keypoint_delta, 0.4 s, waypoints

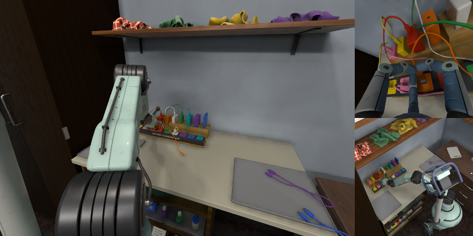R -162 465 1001, 11 52 85, 37 77 -52, 5, tips 0 -3 132, 13 6 132, -13 6 132. Base. Camera 551, 0 40 92, 100 0 0

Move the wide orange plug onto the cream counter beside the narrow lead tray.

R500503501502503498498496503t500502499i495498497m505499497 B500500500
